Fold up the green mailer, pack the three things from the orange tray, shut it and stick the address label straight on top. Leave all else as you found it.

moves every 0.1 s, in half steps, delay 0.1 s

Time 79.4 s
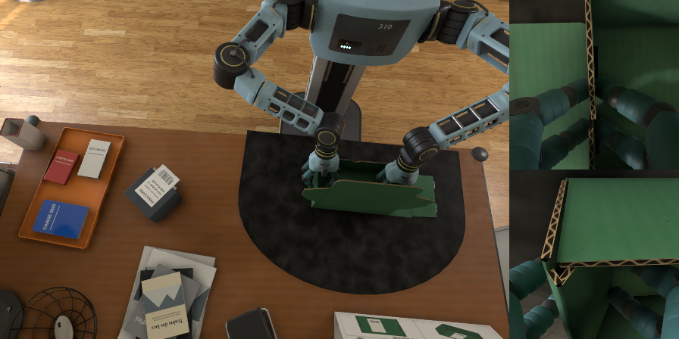C570 R546738325502594465600495492030t519477629i519523629m481517628r481477630e482673384 L599739318496596473401500514000t519505630i519493630m481492626r481506626e665657364

Rt500503500i500501501m500503502r500505500
R504500500499498498500t500501500i500504501m500505502r500501500
R500496500499494485500t500500501i500506501m500503501r500501500
R495492503499488471500i500506501m500503501r500501500
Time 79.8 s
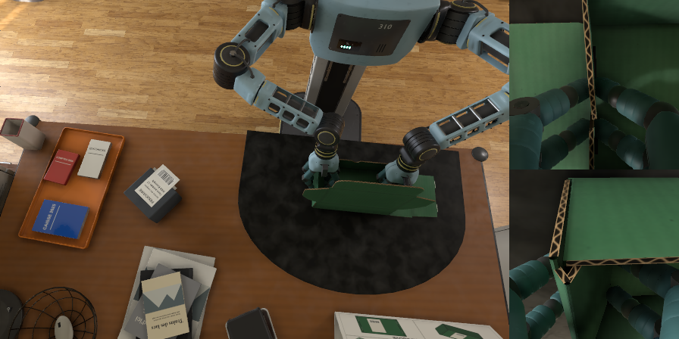C570 R546738325503594465600494492032t519476630i519524630m481519630r481476630e481673384 L599739318496596473401500514000t519505630i519493630m481492626r481506626e665657364

R488490504500486460500t500501500m500502501r500501500
R487488505500484455500t500500499m500502500r500500501
R484490504501484453500m500501500
R484488504501486453500t500499500m500501500r500499500
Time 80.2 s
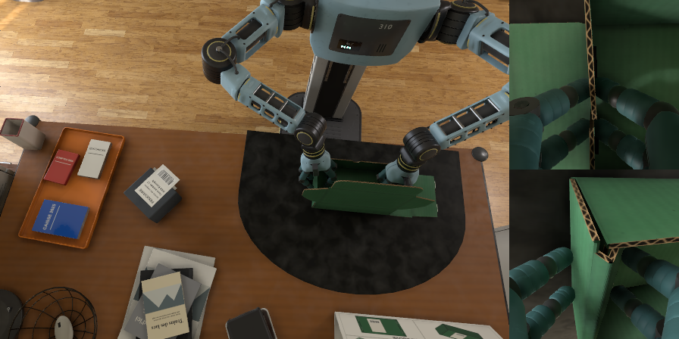C570 R545736325527590467596472501037t519476630i519529631m481522631r481475631e473676391 L599739318496596473401500514000t519505630i519493630m481492626r481506626e665657364

R479490502501488453500t500495501m500507501r500496500
R474490502503492453500
R474494502504494460500
R482496500i500497500
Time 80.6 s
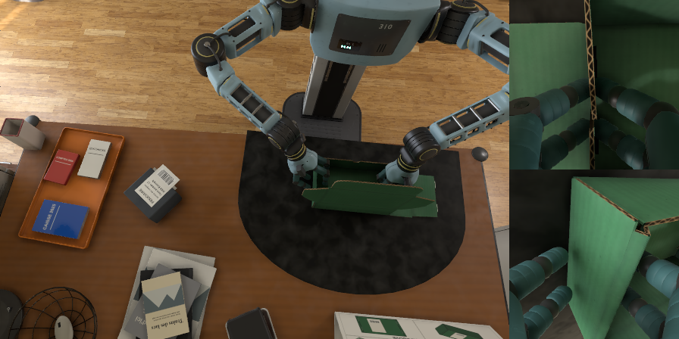C570 R542734326553580470584447506043t519472631i519531631m481527631r481472631e465682400 L599739318496596473401500514000t519505630i519493630m481492626r481506626e665657364

R493498499501498488500
Ri500494500
Ri500493499
Ri500493499
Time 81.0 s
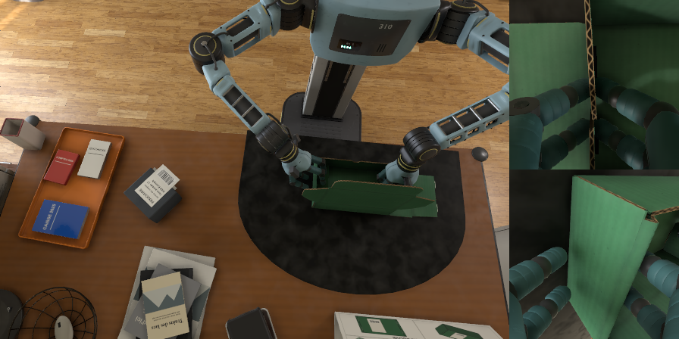C570 R541733326559575471580440507045t519471631i519532632m481529631r481472631e463684403 L599739318496596473401500514000t519505630i519493630m481492626r481506626e665657364

R500500500i500493499 L500500500500500500500
Ri500492499
hold
Ri500492499
Ri500492498
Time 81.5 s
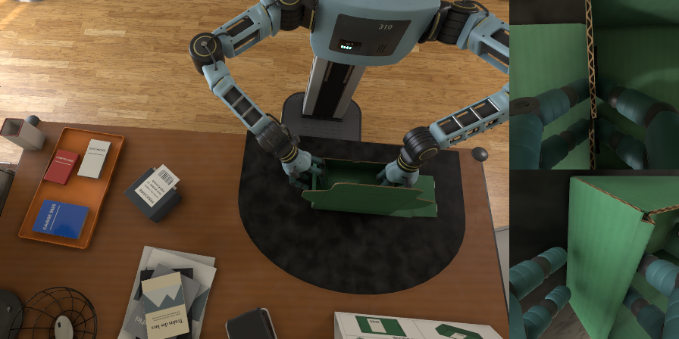C570 R541733325559575471580440506044t519471631i519531632m481529631r481472631e463684403 L599739318496596473401500514000t519505630i519493630m481492626r481506627e665657364

R497500504501500497500
R490502503503498487500i500492498
R479502504503496476500
R472500503504496464500
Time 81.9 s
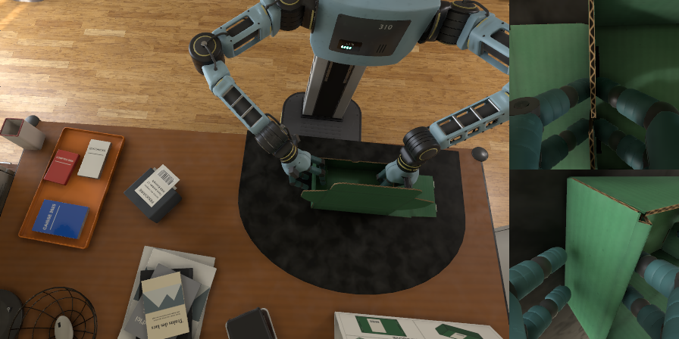C570 R540733326561574472578438506042t519471631i519529631m481529631r481472631e463685404 L599739318496596473401500514000t519505630i519493630m481492626r481506627e665657364

R465494502505496457500
R456490502507496456500
R443482502510496457500
R428476503512496462500i500490498
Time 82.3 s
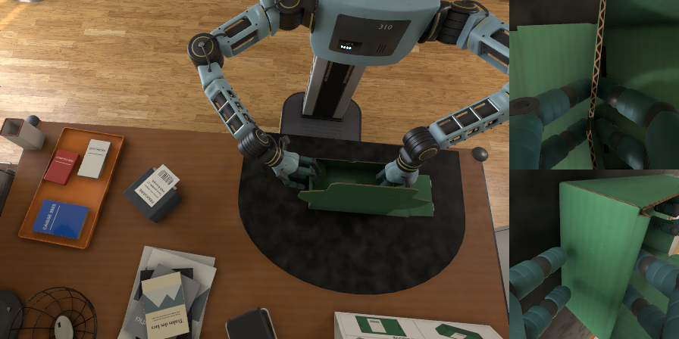C570 R537733326575562475565424506044t519471631i519531631m481529631r481471631e461690408 L599739318496596473401500514000t519505630i519493630m481492626r481506627e665657364

R420470502514496470500i500489498
R425456502514496479500i500498500
R432444503514498488500i500504501
R439434504514500493500i500506501
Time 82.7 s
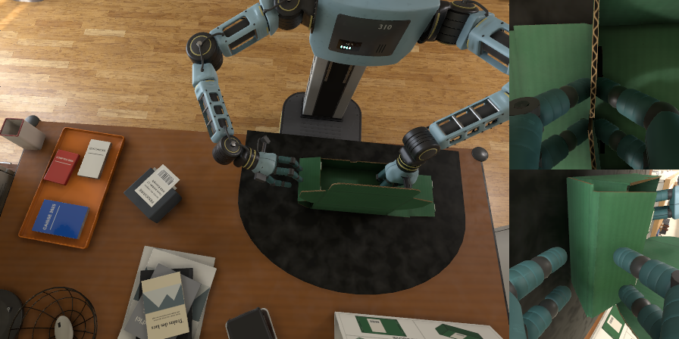C570 R523727326587546481546411500036t519471631i519523630m481529632r481471631e460692411 L599739318496596473401500514000t519505630i519493630m481492626r481506627e665657364

R450436503513500495500i500505501
R470456502
R487478502
hold
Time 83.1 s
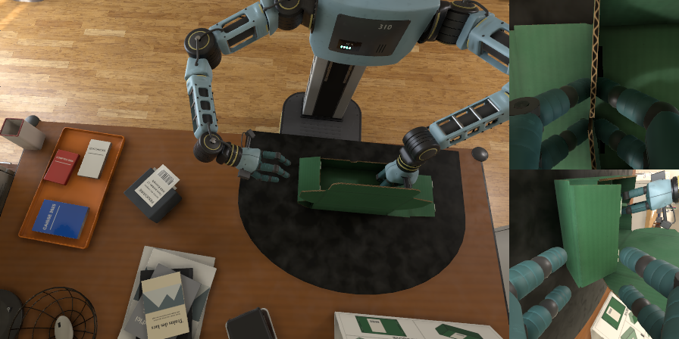C570 R514717327589544485543410493041t519471631i519528631m481529632r481471631e459689411 L599739318496596473401500514000t519505630i519493630m481492626r481506627e665657364

hold
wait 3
R505498502
hold
hold
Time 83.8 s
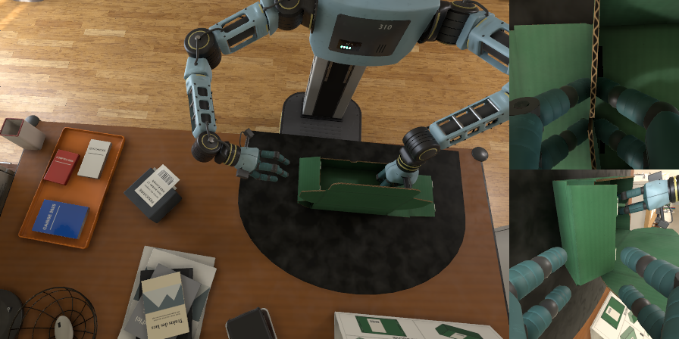C570 R513716327589544485543410493041t519471631i519529631m481529632r481471631e459689411 L599739318496596473401500514000t519505630i519493630m481492626r481506627e665657364

R503500501
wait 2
R518532478497494508500
R535564458495490512500
R561572451491490509500
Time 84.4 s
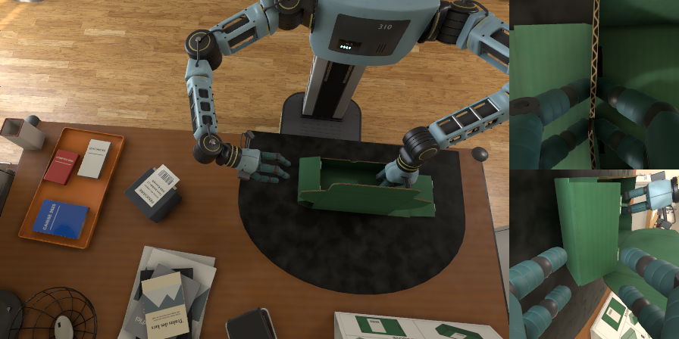C570 R515719325588545486545411494041t519471631i519529631m481529632r481471631e460689410 L599739318496596473401500514000t519505630i519493630m481492626r481506627e665657364

R581554461487492502500
R590522479482496496500
R589498491477502494500
R574484501470514499500
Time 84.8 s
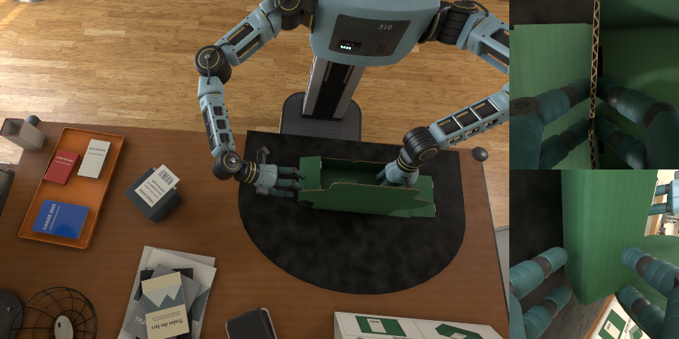C570 R528727318588545487546411504041t519471631i519529631m481529632r481471631e466694401 L599739318496596473401500514000t519505630i519493630m481492626r481506627e665657364

R557478507465524506500
R544478511460528518500
R537482515458524528500
R534488514461520538500
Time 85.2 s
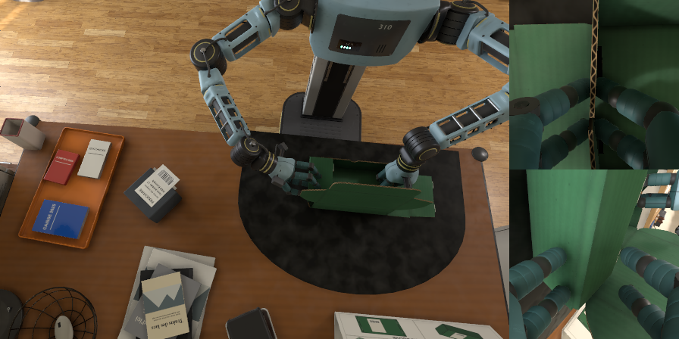C570 R537724319583545467552416515042t519471631i519529631m481529632r481471631e463693406 L599739318496596473401500514000t519505630i519493630m481492626r481506627e665657364

R529494512464516543500
R525498510467516546500
R521502510471518548500
R518504509473522548500
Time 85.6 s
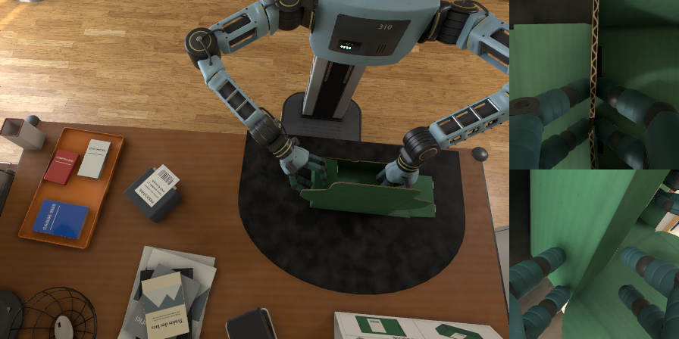C570 R541724320565556449573437525042t519470631i519529631m481529632r481471631e460686409 L599739318496596473401500514000t519505630i519493630m481492626r481506627e665657364

R517506507474526547500t500501500
R517506503474530547500
R515506499476532546500
R512506496475536544500t500501500e540544446
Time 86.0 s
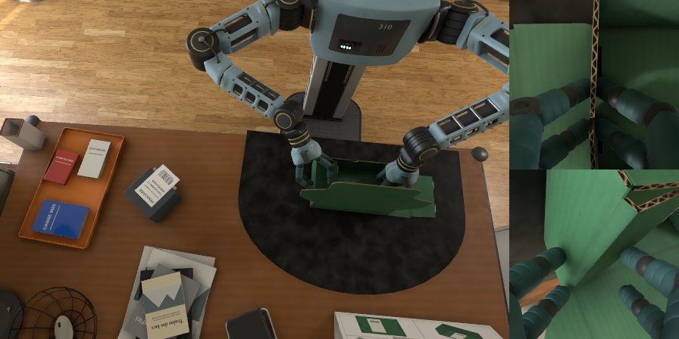C570 R544726321540562432591463520042t519471631i519529631m481529632r481471631e461683406 L599739318496596473401500514000t519505630i519493630m481492626r481506627e665657364

R512508496475538544500e552570442
R509508495477542543500t500501499e566588440
R509508495481542539500e573580441
R505506497489532526500e557556458
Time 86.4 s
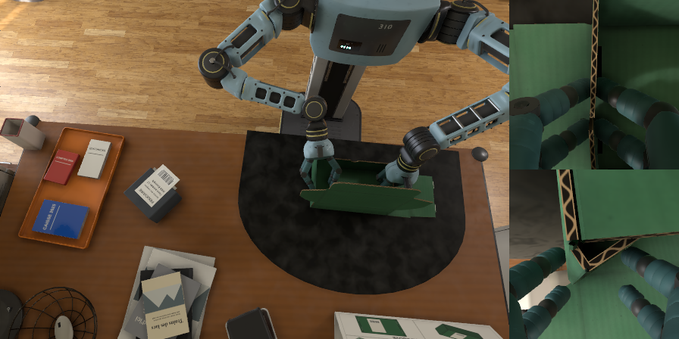C570 R545727320509557419599490503042t519471631i519529631m481529632r481471631e469692397 L599739318496596473401500514000t519505630i519493630m481492626r481506627e665657364

R502504499494518514500t500501500
hold
Rt500502500
hold
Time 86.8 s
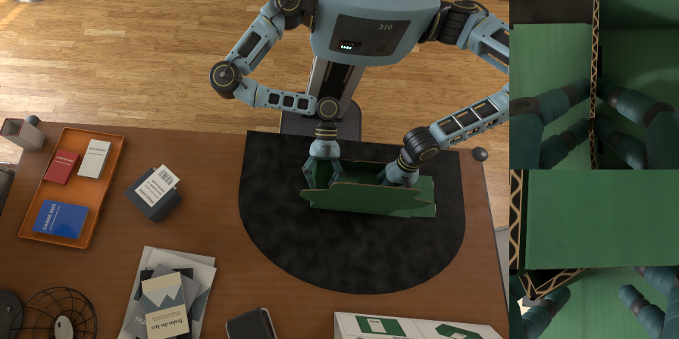C570 R545727320495554416600498493042t519471631i519529631m481529632r481471631e476699392 L599739318496596473401500514000t519505630i519493630m481492626r481506627e665657364

hold
hold
R498502501
Rt500501501
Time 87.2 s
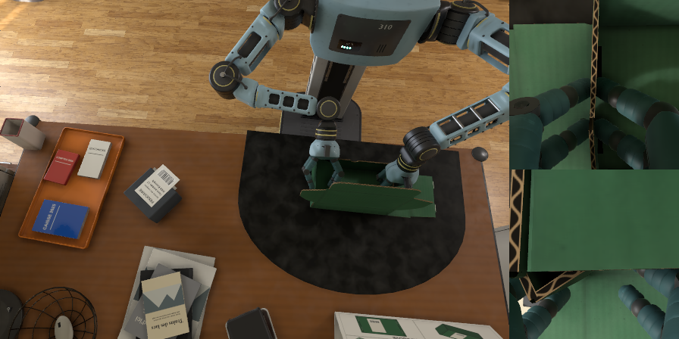C570 R545727320495554416600498493042t519471631i519529631m481529632r481471631e476699392 L599739318496596473401500514000t519505630i519493630m481492626r481506627e665657364

hold
hold
hold
R498500501t500502500m500494500r500505500
R498500501501502502500t500501500
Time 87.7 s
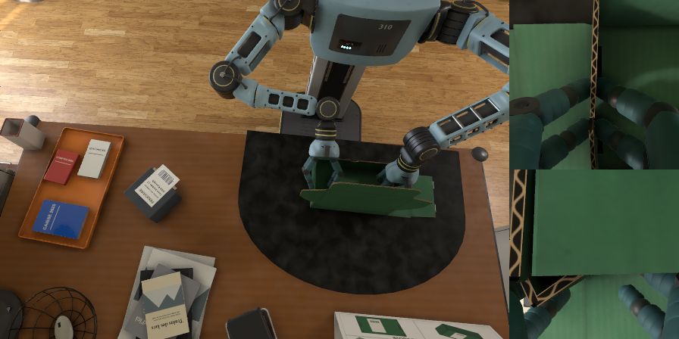C570 R545727320495554416600498493041t519472632i519529631m481529632r481471631e476699392 L599739318496596473401500514000t519505630i519493630m481492626r481506627e665657364

R497500499502504504500m500494499r500505500
R497500499502506504500m500494499r500505500
R497500499m500494500r500505500
R496500500498502501500r500505500
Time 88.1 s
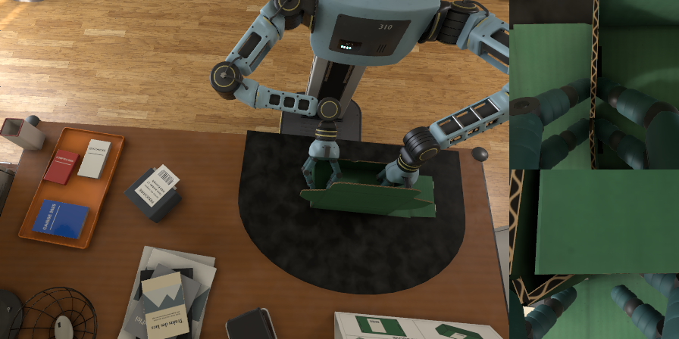C570 R544727319492555417600500491041t519472632i519529631m481522631r481477631e477699391 L599739318496596473401500514000t519505630i519493630m481492626r481506627e665657364

R494500501m500495500r500505500
R492500502m500495500r500505500
R493498504m500495500r500505500
R493498504t500500499m500495500r500505500
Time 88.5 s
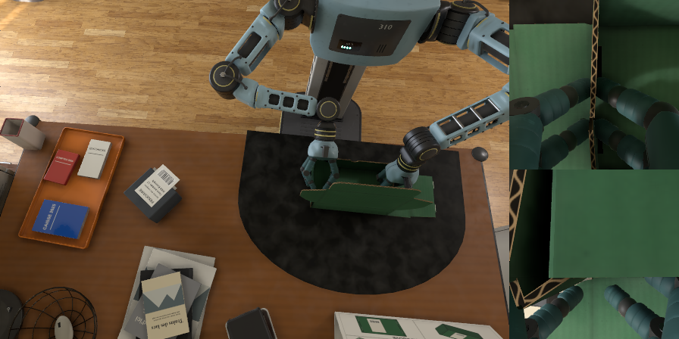C570 R543727319492554416600500490041t519472632i519530631m481516631r481483631e476699392 L599739318496596473401500514000t519505630i519493630m481492626r481506627e665657364

R493500504i500499500m500495500r500505500
R492500502i500499500m500495500r500505500
R492500502i500499500m500495500r500505500
R492500502i500499499m500495500r500505500
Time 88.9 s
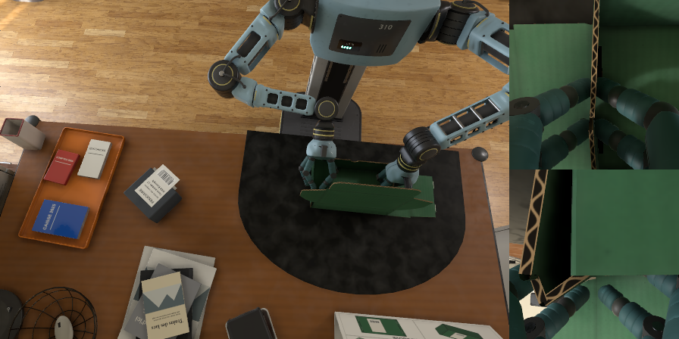C570 R542727320492554416600500490044t519473631i519533632m481510631r481489631e475699393 L599739318496596473401500514000t519505630i519493630m481492626r481506627e665657364

Ri500499499m500495500r500505500
Ri500499500m500498500r500503500
Rt500511497i500480496m500485492r500515492
Rt500523492i500462487m500470479r500529479
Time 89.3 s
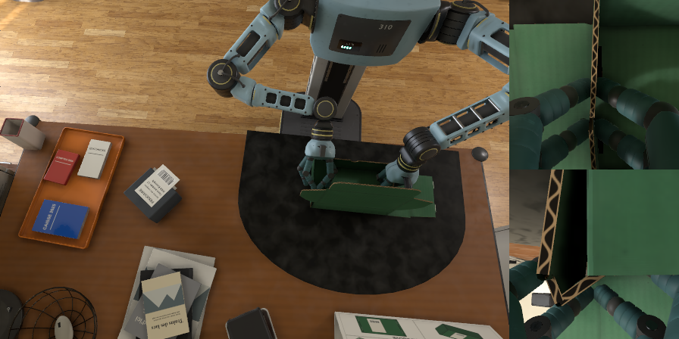C570 R541727320492554416600500490046t519473631i519535631m481507631r481493631e474699393 L599739318496596473401500514000t519505630i519493630m481492626r481506627e665657364

Rt500528488i500452478m500462468r500537469
Ri500463481
Rt500513496i500483493m500464475r500535476
Rt500508498i500490497m500470481r500529482
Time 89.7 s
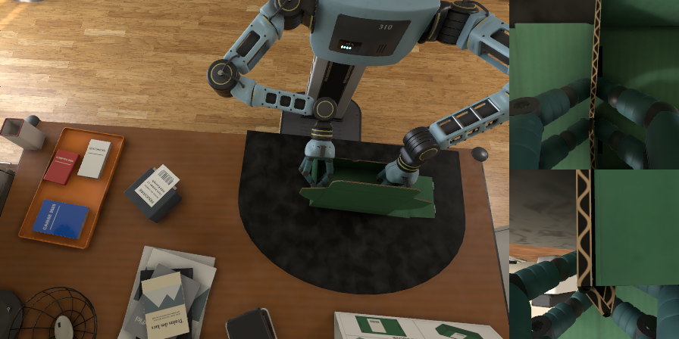C570 R541728320492554416599500490006t519490625i519512626m481505630r481495630e474699393 L599739318496596473401500514000t519505630i519493630m481492626r481506627e665657364

R503498501t500502501i500498501m500477489r500522489 L504502503
R508498498t500502500i500496499m500477488 L508502503 B500500498
R515498495500498500500t500505499i500493498m500475487r500525487 L517502503502496499500 B499500493
R525498492500494500500t500506498 L526502503502494499500 B499500488
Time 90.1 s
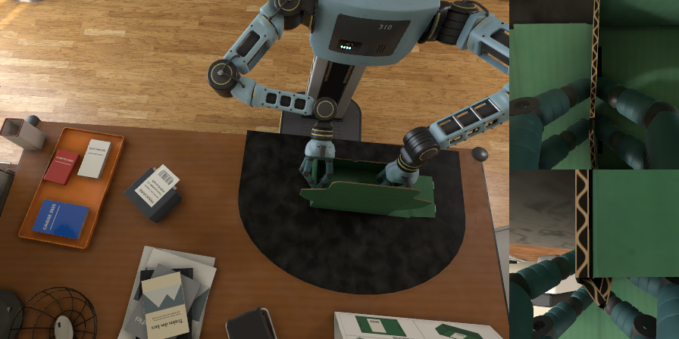C570 R541727320491554417599500490009t519489628i519514628m481505632r481494632e475699393 L599739318496596473401500514000t519505630i519493630m481492626r481506627e665657364

R533498490500492500500t500507498i500492498r500526486 L536502504500492500500 B498499484
R538500487500490500500i500491497m500474485 L542504503500492500500 B498499481
R542500485500490500500i500490497 L545502504500490500500 B498499480
R542500485500490500500t500507497i500487495m500472483r500528483e524496477 L545502504502490499500 B499500480
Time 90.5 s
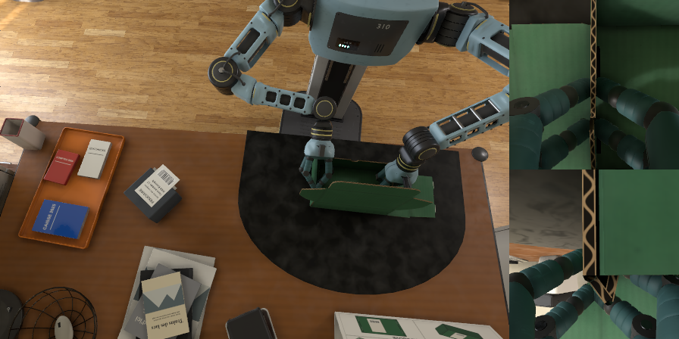C570 R540727320491554417599500490007t519491628i519515629m481505633r481495632e475700396 L598739318495596472401499515000t519505630i519493630m481492626r481506627e665657363

R537500485500492500500t500510495i500482492m500468479r500532479 L539504502502492499500 B499499482
R532498488500494500500t500507497i500487495m500472483r500528483 L535504503502494499500 B499499485
R522498491500496500500i500490496m500474485r500526485 L525502501502494499500 B499500490
R513498495i500488495m500473484r500527484 L516502501
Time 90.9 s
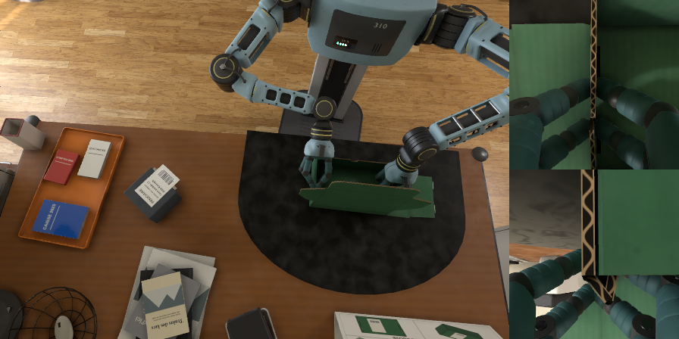C570 R540727320491555417599500489007t519491628i519514629m481505633r481495632e476699398 L598739318495596473401499515000t519505630i519493630m481492626r481506627e666658362

R507500496498498501500i500490496m500474485r500526485
hold
R501500502
hold
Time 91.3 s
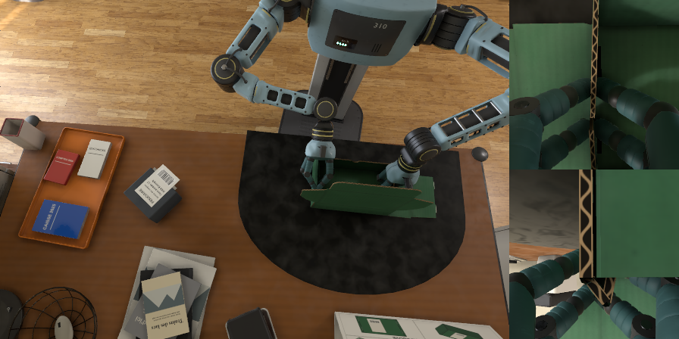C570 R541727319491554416599500490007t519491628i519514629m481505633r481495632e477699398 L599739317496596473401500514000t519505630i519493630m481492626r481506627e667658362

hold
R501504502 L501500502500500500500
R499510503
R499518503e500500500
R499524503502500499500t500510495i500485494m500470481r500530481e499494498
R498522501t500512494i500481492m500466477r500534478
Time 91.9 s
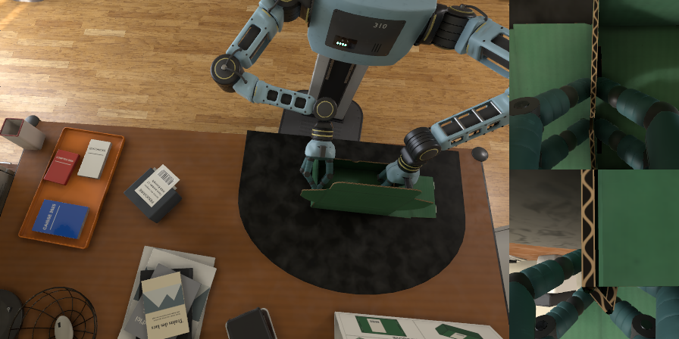C570 R541728320491554416599500490007t518491628i519514629m481505633r481495632e477700398 L599739317496596473401500514000t519505630i519493630m481492626r481506627e667658362

Rt501515492i500478489m500464473r500535474
Rt501516492i500472484m500461469r500538470
Rt501518490i500469480m500458464r500541465
Rt501519489i500468479m500457462r500541463
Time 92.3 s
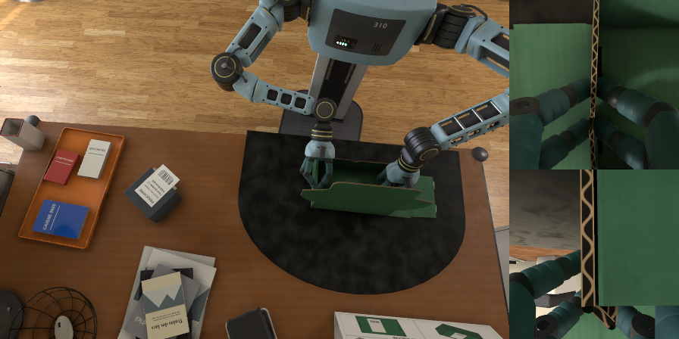C570 R541729320492553416600500490005t518491627i519513628m481504633r481497632e476698398 L600739317496596473401500514000t519505630i519493630m481492626r481506627e667658362

hold
hold
R498520501
R498524501
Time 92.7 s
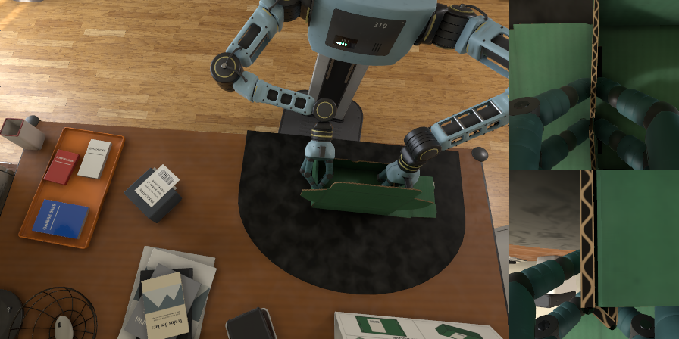C570 R541729319492553416600500490004t518492627i519512628m481504633r481498631e476698398 L600739317496596473401500514000t519505630i519493630m481492626r481506627e667658362

hold
R498524501
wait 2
R498528501
R498532501507500501500
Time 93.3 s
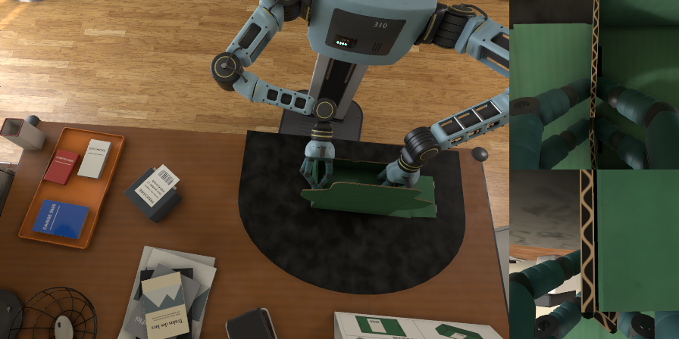C570 R541729319492553416600500490004t518492627i519512628m481504633r481498631e477699398 L600739317496596473401500514000t519505630i519493630m481492626r481506627e666658362

hold
hold
hold
R499532498511500499500
R499532498517500498500
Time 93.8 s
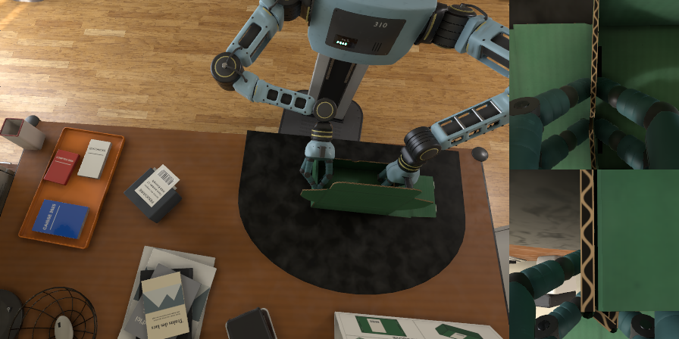C570 R541729319492553416600500490004t518492627i519512628m481505633r481498631e477699398 L600739318496596473401500514000t519505630i519493630m481492626r481506627e666658361

R499532498521500498500e507492492
R500532496524500499500
R500532496521500498500 L499500498
hold
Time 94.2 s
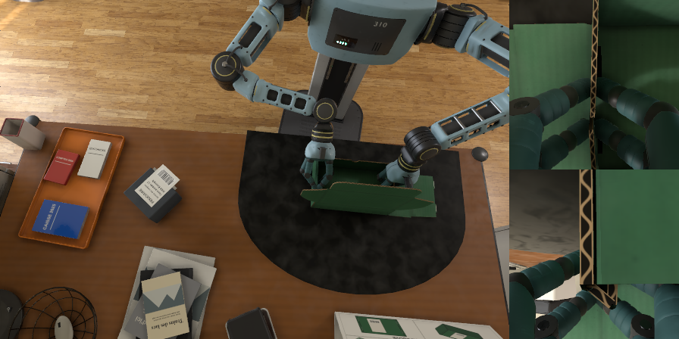C570 R541729319492559419600500490004t518492627i519511628m481504633r481498631e477697397 L600739318496596473401500514000t519505630i519493630m481492626r481506627e666658361

hold
hold
R500526500t500515492i500476485m500465474r500534475
R501520502511502499500t500505497i500491496m500487493r500513493
R502512504t500499500i500501500m500501500r500499500
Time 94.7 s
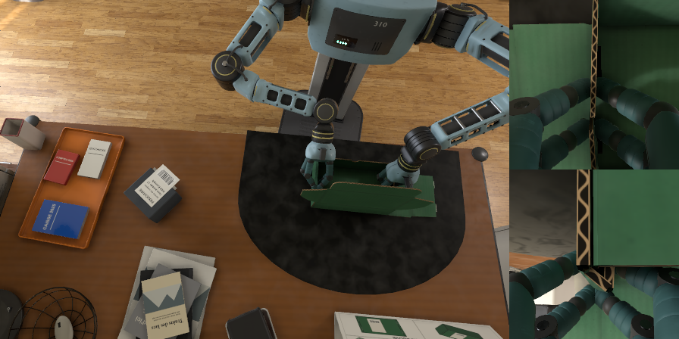C570 R541729319492561421600500490004t518491628i519511628m481504632r481497632e477696397 L600739318496596473401500514000t519505630i519493630m481492626r481506627e666658361

R501504506t500498500i500503500m500504500r500497500
R502498508t500497500i500505500m500506501r500495500
R502492508
R502490508t500498500
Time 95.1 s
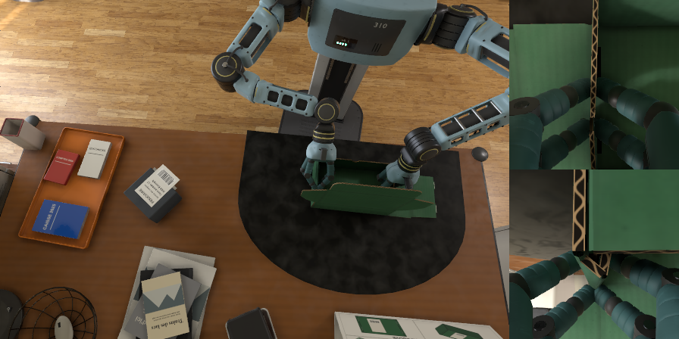C570 R542729320492563423599500490012t518487628i519516629m481506632r481495631e478696396 L599739317496596473401500514000t519505630i519493630m481492626r481506627e667658362

R503492505m500502500
Ri500498499m500501500
Ri500497499
hold
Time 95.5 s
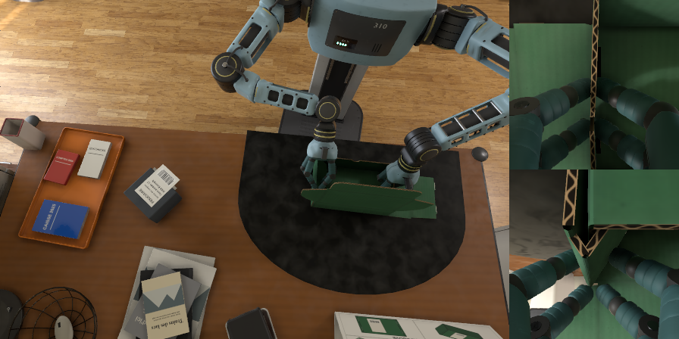C570 R542727320492564424599500489018t518485628i519519629m481509632r481492632e478695396 L599739317496596473401500514000t519505630i519493630m481492626r481506627e667658362

R499502503502502499500t501501499i500496499
R500508504515502499500
R501516506530500498500t500502499i500495499
R500522509541500497500
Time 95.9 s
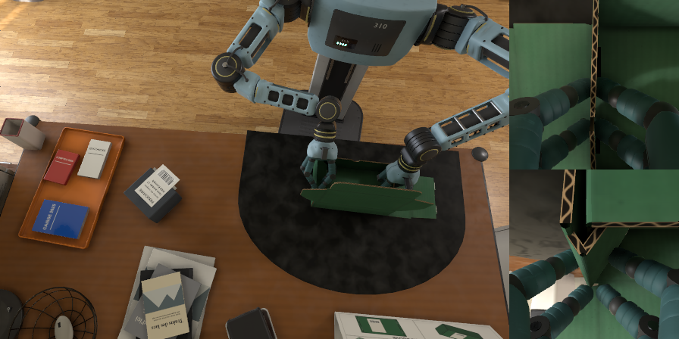C570 R542727320492565424599500489018t519485628i519519629m481509632r481492632e478695395 L599739317496596473401500514000t519505630i519493630m481492626r481506627e667658362

R501528511546500494500i500495498
R500530509548500493500t500503500
R502528508548500493500t500504500r500504498
R501526506546498494500i500497499m500498499r500505498e526492480
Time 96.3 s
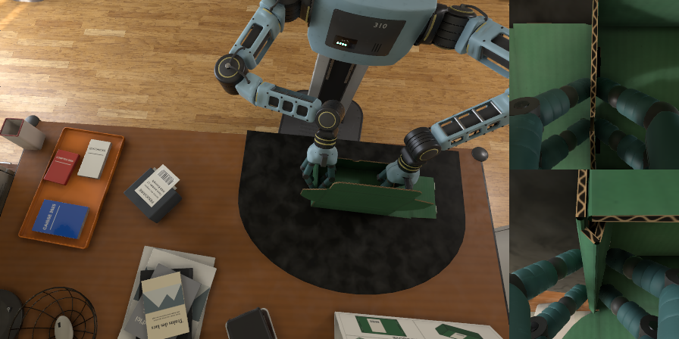C570 R542732322493583444599500488013t518487627i519516628m481511633r481488633e481694393 L599739317496596473401500514000t519505630i519493630m481492626r481506627e667658362

R501526506547498496500t500503500m500496499r500506498
R501528506547500496500t500503500r500507498
R502530504545500495500t500504499i500498500m500494498r500508498
R502522504531500495500
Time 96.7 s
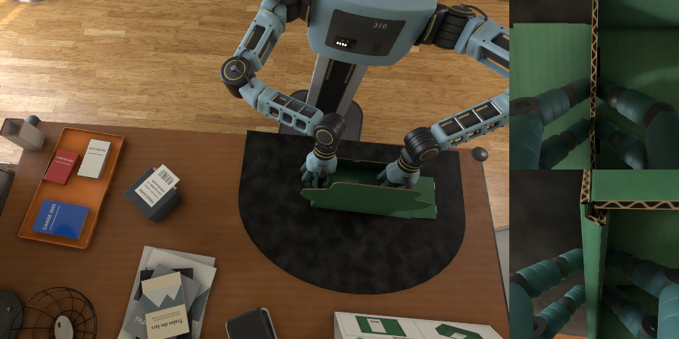C570 R542736323496595469599500489011t518488628i519515628m481513633r481488632e486693389 L599739317496596473401500514000t519505630i519493630m481492626r481506627e667658362

Rm500492497r500509497
R501508502506500499500t500504499i500499500r500509497
R501508502m500491497r500510497
Rr500510496
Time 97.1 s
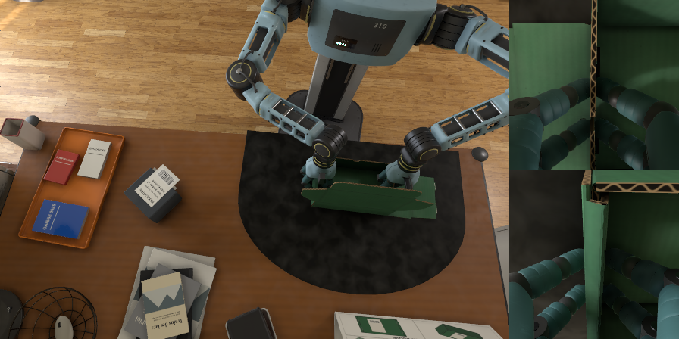C570 R542738324498598482599500489010t518489628i519515628m481513633r481488633e490693387 L599739317496596473401500514000t519505630i519493630m481492626r481506627e667658362

Rt500500501i500498501m500485494r500515494
R501508502502500499500t500510496i500482493m500471484r500528484
R499508503501500497500t500520489i500469482m500459471r500540471
R499506503500500496500t500522486i500467478m500457466r500543466
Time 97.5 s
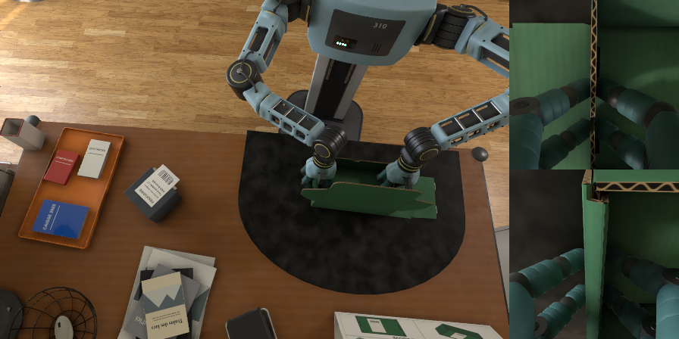C570 R542738324498598482599500489007t518490629i519513628m481511632r481489632e490693387 L599739317496596473401500514000t519505630i519493630m481492626r481506627e667658362

R497504504499498494500t500520488i500469479m500459467
R497504504499498494500r500540468
R497504504501498493500
hold
